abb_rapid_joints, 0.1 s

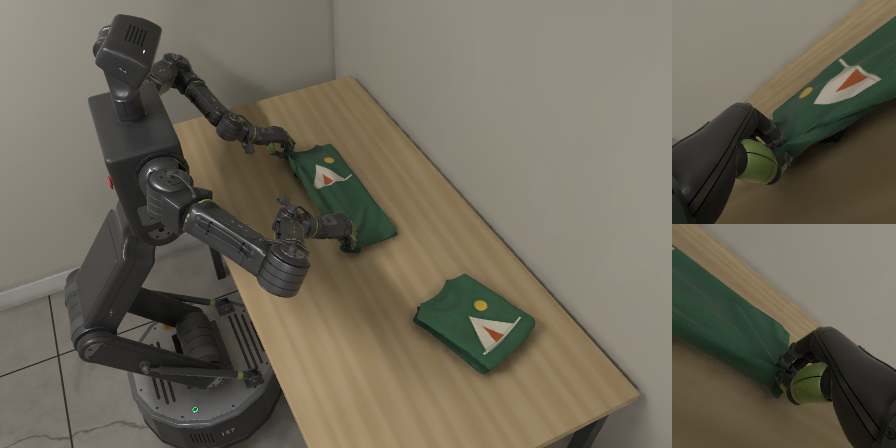R joints 77 62 -115 128 0 -63 101, 449 -224 39, 30 1 -95, 95 1 30, 0, tips 18 50 120, 22 60 126, 4 52 124, -12 51 122, -28 53 109. L joints 55 58 -91 130 0 -71 91, 436 190 36, 29 -1 -96, -96 0 -29, 0, tips 15 -45 121, 16 -60 125, 3 -58 124, -12 -54 122, -28 -56 110. Torso joints 409. Base. Camera -6 -1287 1261, 27 65 -71, 91 -41 -3
T_ROB_R: MoveAbsJ [76.7,62.1,-114.6,127.9,0.1,-62.6,101.2], vmax, fine, tool0;
T_ROB_R: g_MoveTo 0.0;
T_ROB_R: Set_thumb [17.8,50.1,120.2];
T_ROB_R: Set_index [21.9,60.3,126.3];
T_ROB_R: Set_middle [3.6,52.4,123.7];
T_ROB_R: Set_ring [-12.4,51.1,121.8];
T_ROB_R: Set_little [-27.6,52.6,109.1];
T_ROB_L: MoveAbsJ [54.9,58.2,-91.2,129.9,-0.2,-71.5,91.2], vmax, fine, tool0;
T_ROB_L: g_MoveTo 0.0;
T_ROB_L: Set_thumb [14.7,-45.5,121.1];
T_ROB_L: Set_index [16.2,-60.3,124.7];
T_ROB_L: Set_middle [3.2,-58.3,124.4];
T_ROB_L: Set_ring [-12.4,-54.0,121.7];
T_ROB_L: Set_little [-28.0,-55.6,109.6];
Set_torso [408.8];
Set_base [0.0,0.0,0.0];

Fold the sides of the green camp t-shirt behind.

T_ROB_R: MoveAbsJ [74.2,62.7,-115.0,128.8,-4.3,-63.7,103.0], vmax, fine, tool0;
T_ROB_R: Set_thumb [21.5,79.1,100.6];
T_ROB_R: Set_index [19.5,32.7,113.8];
T_ROB_R: Set_middle [4.6,44.4,119.4];
T_ROB_R: Set_ring [-12.4,51.9,121.8];
T_ROB_R: Set_little [-27.5,52.5,109.1];
T_ROB_L: MoveAbsJ [52.2,58.6,-92.1,130.8,-5.7,-72.1,93.3], vmax, fine, tool0;
T_ROB_L: Set_thumb [21.0,-78.3,100.2];
T_ROB_L: Set_index [20.2,-36.2,113.9];
T_ROB_L: Set_middle [4.2,-48.0,119.9];
T_ROB_L: Set_ring [-12.4,-53.9,121.7];
T_ROB_L: Set_little [-27.9,-55.5,109.6];
